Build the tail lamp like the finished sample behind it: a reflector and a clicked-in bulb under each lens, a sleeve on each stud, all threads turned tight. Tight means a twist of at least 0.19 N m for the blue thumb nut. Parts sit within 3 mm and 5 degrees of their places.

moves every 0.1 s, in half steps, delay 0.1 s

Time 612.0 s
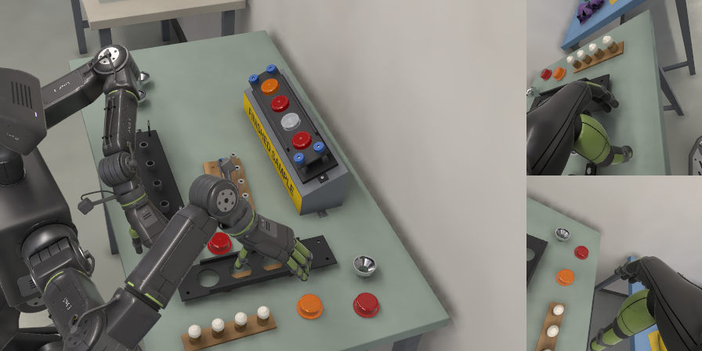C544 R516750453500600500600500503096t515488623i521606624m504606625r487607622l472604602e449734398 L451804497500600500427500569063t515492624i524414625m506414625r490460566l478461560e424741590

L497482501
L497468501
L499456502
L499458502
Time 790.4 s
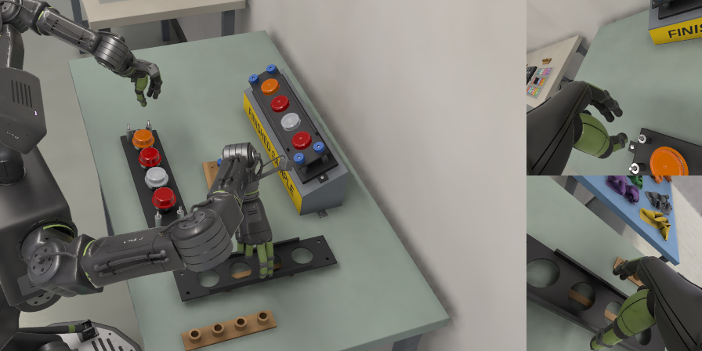C544 R511797497499600500532500405096t515489623i524604625m506604625r490540566l479539560e485732451 L438779611500600500457500410024t515473624i524433625m506433625r490460566l479461559e357726622

R497532497
R498524499t500509501i500494501m500495500
R498512499t500515501i500486501m500489500
R498504499m500488500
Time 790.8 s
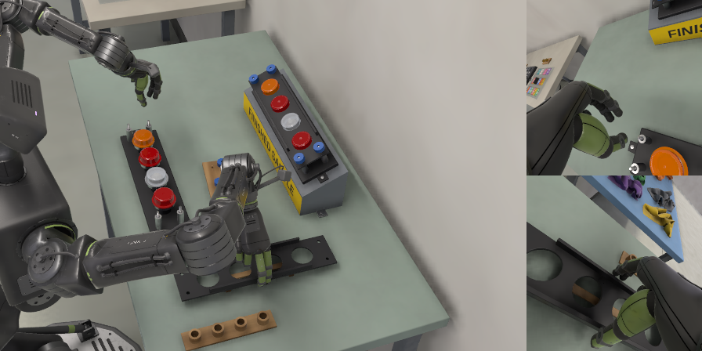C544 R511804497499600500532500405091t515495624i524599625m506601625r490540566l479539560e486735451 L438779611500600500457500410024t515473624i524433625m506433625r490460566l479461559e357726622

Rt500499500i500501500m500495500
Rt500509502i499499501m500499500r500500499l500500499
Rt501519502i499493501m500496500r500500497l501500497
Rt501526501i499489501m500492500
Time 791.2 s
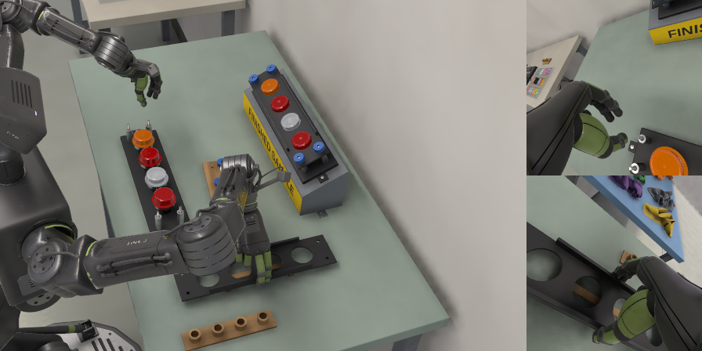C544 R511804497499600500532500405083t515498625i524596626m506596625r490540565l479539559e486736451 L438779611500600500457500410024t515473624i524433625m506433625r490460566l479461559e357726622

Ri499489501m500490500r500500497l501500497
R499492497t501523500i499488501m500489500r500500497
R499482497r500500497l500500498
R499474497r500500497l500500498
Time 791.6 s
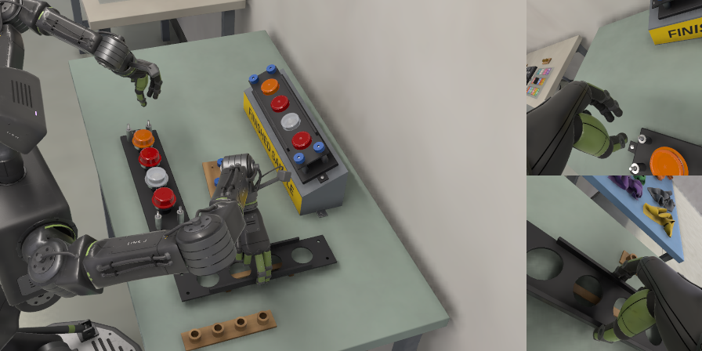C544 R511803497499600500532500405081t515500625i524596626m507596625r490540561l479539556e486735451 L438779611500600500457500410024t515473624i524433625m506433625r490460566l479461559e357726622

R498472499
R498480499r500501497l500501498e493486502
hold
hold
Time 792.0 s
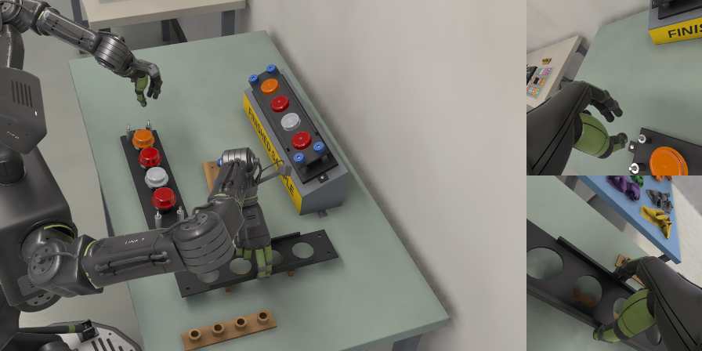C544 R511799497499600500532500405081t515500625i524596626m507596625r491540558l479540553e485733451 L438779611500600500457500410024t515473624i524433625m506433625r490460566l479461559e357726622

Rr499501499l500501499
hold
B496507495
Rm499489500r500501499l500501499 B490519487
B483533478
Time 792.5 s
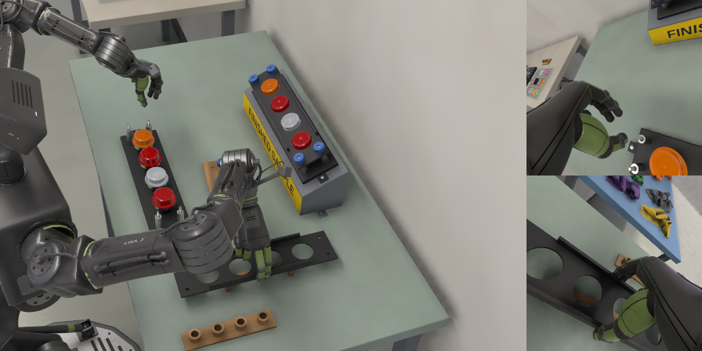C544 R510800496499600500531501405081t515500625i524596626m507596625r490541557l478541552e484733451 L438779611500600500456500410024t515473624i524433625m506433625r490460566l479461559e356726622

B478543471
B474550466
B473552465
B475550467
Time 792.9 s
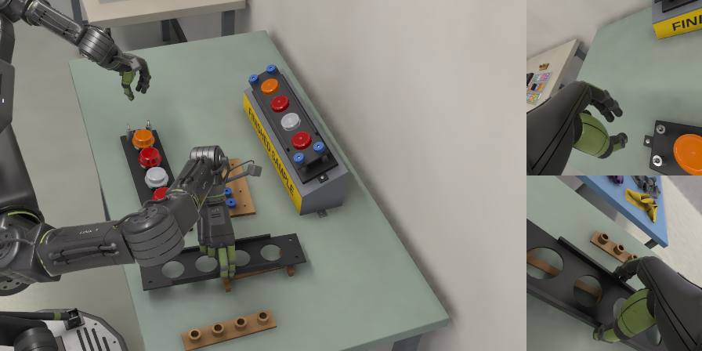C544 R489799497500600500523500403081t515500625i523596626m506596625r490542556l478542551e463732453 L427779618500600500448500415024t515473624i524433625m506433625r490460566l479461559e349727634

B478543471
B483533477
B489521485
hold
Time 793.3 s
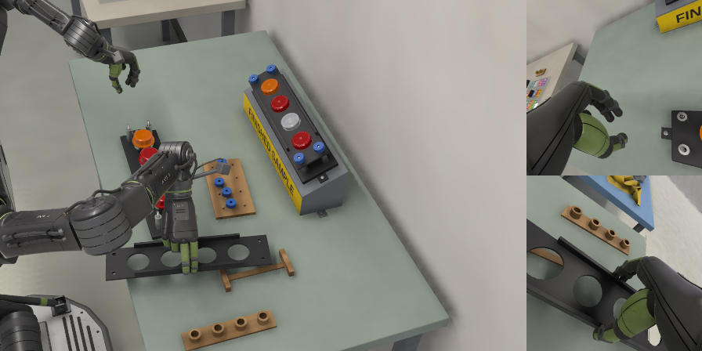C544 R471799499500600500515500401081t515500625i523596626m506596625r490542556l478542551e440733457 L420779624500600499441500419024t515473624i524433625m506433625r490460566l479461559e344726647

Rt500523500i500488501r500501500
hold
hold
hold
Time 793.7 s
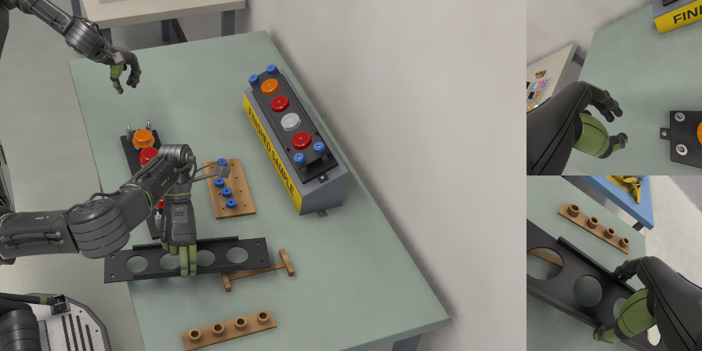C544 R472800497499600500514500401081t515500625i524596626m506596625r490543556l478542551e438733457 L422779623500600500441500420024t515473624i524433625m506433625r490460566l479461559e344726649

hold
hold
hold
hold
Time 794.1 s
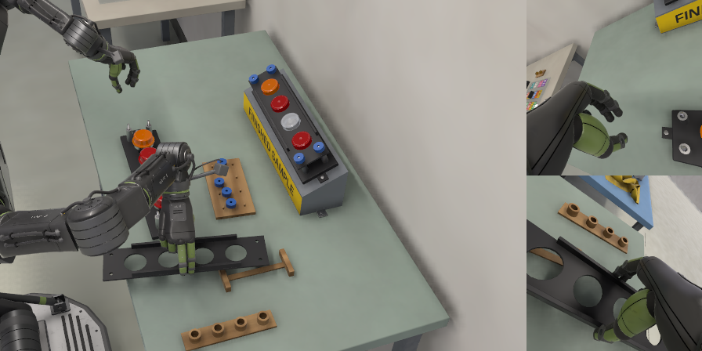C544 R471799498499600500514500401081t515500625i524596626m506596625r490543556l478542551e438733457 L421779624500600500441500419024t515473624i524433625m506433625r490460566l479461559e343726649

hold
R495490509500492500500 L496498503500504500500
R491480521500484500500 L493498511500508500500
R485470536500474498500 L491498519500514500500
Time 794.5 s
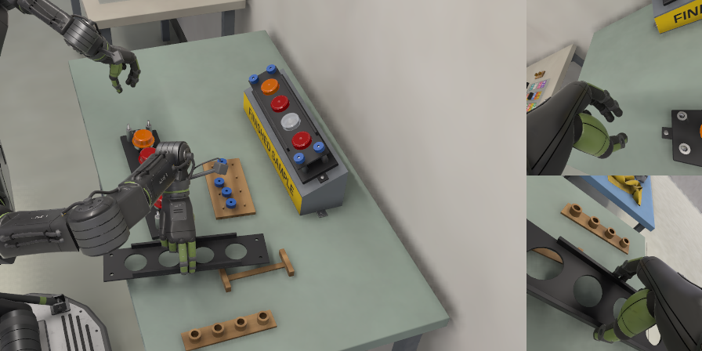C544 R471798500499600500518500402081t515500625i524596626m506596625r490543556l478542551e438733458 L421779624500600500439500421024t515473624i524433625m506433625r490460566l479461559e343727649

R484466546500468498500 L489498525500520500500
R483466552500464500500 L488498527502522498500
R481470554500464500500 L491498525502520498500
R481474552500462500500 L494498517500514500500
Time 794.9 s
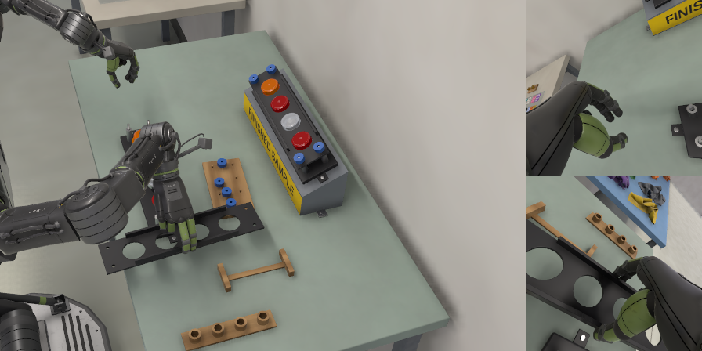C544 R467791511500600500545500410081t515500625i524596626m506596625r490543556l478542551e437728463 L419780630500600500427500431024t515473624i524433625m506433625r490460566l479461559e335734654

R483480550500462500500 L494496511500508500500
R486484549502464500500e495484522 L496496503500504500500
R484486546502464500500
R482488548500462500500
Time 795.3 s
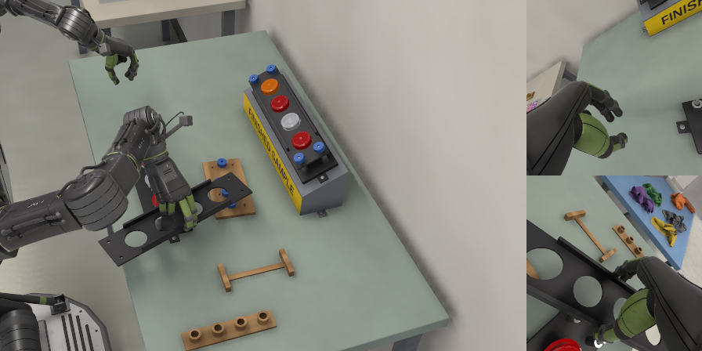C544 R465788521500600500565500424081t515500625i524596626m506596625r490543556l478542551e436726467 L418779632500600500424500434024t515473624i524433625m506433625r490460566l479461559e333736655

R484490548500462500500
R484492548502464500500
R484492548502464500500
R484494548500462500500
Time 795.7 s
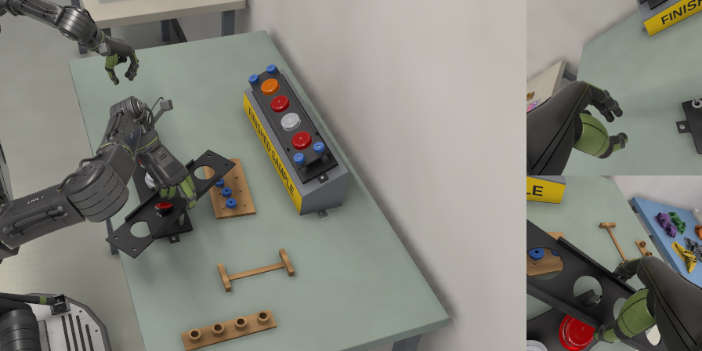C544 R461787532500600500584500445081t515500625i524596626m506596625r490543556l478542551e436724471 L418779632500600500425500434024t515473624i524433625m506433625r490460566l479461559e333736655

R484494548500462500500
R484494548502464500500e498496518
R484492548502464500500e498496518
R484492546502464500500e500498516
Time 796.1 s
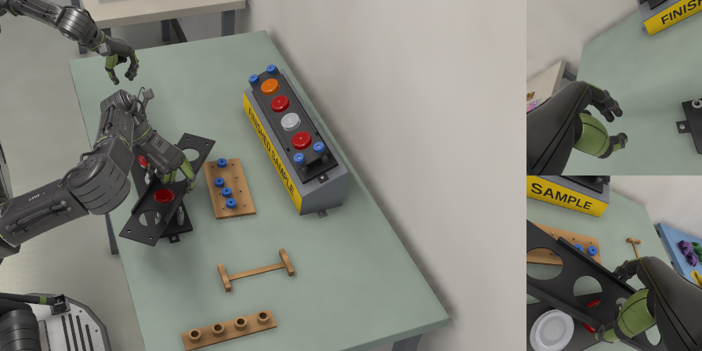C544 R458786545500600500597500474081t515500625i524596626m506596625r490543556l478542551e436724476 L418779632500600500425500434024t515473624i524433625m506433625r490460566l479461559e333736655

R484494546500464500500
R484494548500462500500
R484492548502462500500
R484492548502464500500
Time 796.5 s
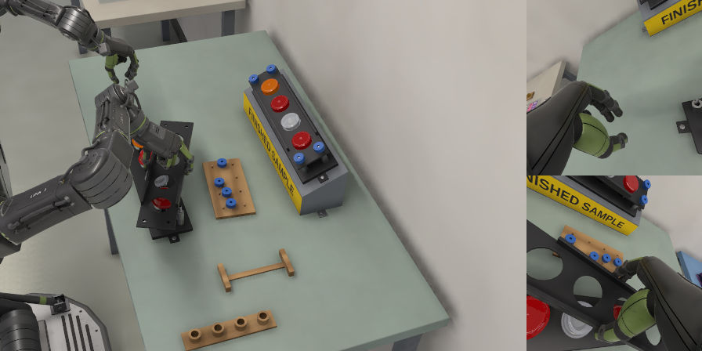C544 R455785555500600499600500499081t515500625i524596626m506596625r490543556l478542551e436724479 L418779632500600500425500434024t515473624i524433625m506433625r490460566l479461559e333736655

R484494546502464498500
R484492546502464498500
R484492542500468500500
R488494531500476500500t500522500i500487501m500489500
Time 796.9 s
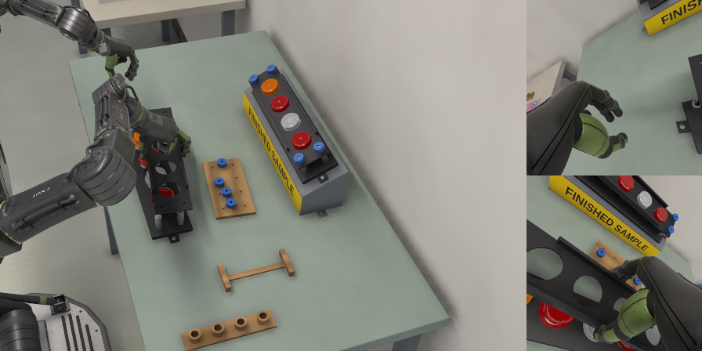C544 R452784565500600500597500526081t515500625i524596626m506596625r490543556l478542551e438726482 L418779632500600500425500434024t515473624i524433625m506433625r490460566l479461559e333736655

R492496517502484500500
R497496508502492500500e498498502
hold
R498496498
